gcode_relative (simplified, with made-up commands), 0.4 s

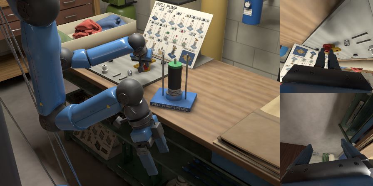R 293 -495 134, 24 -27 -93, 75 66 0, 94. L 619 186 97, 44 50 -74, -75 66 -1, 15. Base. Camera -105 -1170 794, 40 78 -49, 89 -46 -2

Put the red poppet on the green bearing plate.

T2 G91 G1 X-3.6 Y-52.9 Z81.0 A-1.0 B-0.5 C-3.7 S11.6
